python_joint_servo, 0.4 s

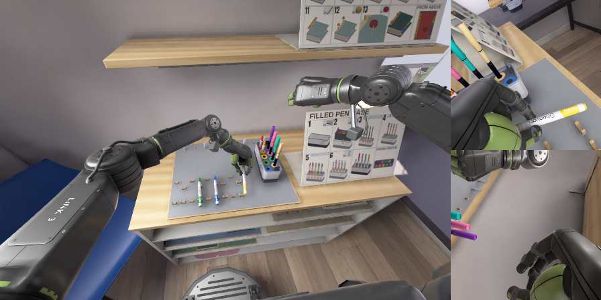R joints 80 76 -65 111 84 -43 -57, 551 -313 315, 79 -20 -59, 25 97 1, 8, tips 20 27 125, 21 61 126, 5 39 109, -9 34 64, -20 35 59. L joints 77 0 -91 51 123 -64 -53, 468 -128 76, -27 -5 -96, 10 99 -8, 0, tips 23 -40 123, 22 -62 125, 5 -37 69, -9 -34 64, -20 -36 59. Torso joints 396. Base. Camera 103 -13 586, 69 -9 -72, -13 -99 0
right.servo_j([1.394, 1.321, -1.134, 1.940, 1.471, -0.754, -0.989])
right.gripper.move(0.008)
right.move_thumb(0.020, 0.027, 0.125)
right.move_index(0.021, 0.061, 0.126)
right.move_middle(0.005, 0.039, 0.109)
right.move_ring(-0.009, 0.034, 0.064)
right.move_little(-0.020, 0.035, 0.059)
left.servo_j([1.338, 0.007, -1.582, 0.898, 2.144, -1.114, -0.931])
left.gripper.move(0.000)
left.move_thumb(0.023, -0.040, 0.123)
left.move_index(0.022, -0.062, 0.125)
left.move_middle(0.005, -0.037, 0.069)
left.move_ring(-0.009, -0.034, 0.064)
left.move_little(-0.020, -0.036, 0.059)
torso.move(0.396)
base.move(0.000, 0.000, 0.000)

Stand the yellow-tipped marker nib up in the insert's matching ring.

right.servo_j([1.396, 1.320, -1.133, 1.939, 1.472, -0.757, -0.989])
right.move_thumb(0.020, 0.027, 0.124)
right.move_index(0.021, 0.060, 0.125)
right.move_ring(-0.009, 0.035, 0.064)
right.move_little(-0.019, 0.034, 0.060)
left.servo_j([1.388, 0.056, -1.582, 1.068, 2.087, -0.953, -1.060])
left.move_thumb(0.024, -0.051, 0.119)
left.move_index(0.022, -0.053, 0.123)
left.move_ring(-0.009, -0.033, 0.065)
left.move_little(-0.019, -0.035, 0.059)
torso.move(0.395)
base.move(0.000, 0.000, 0.001)
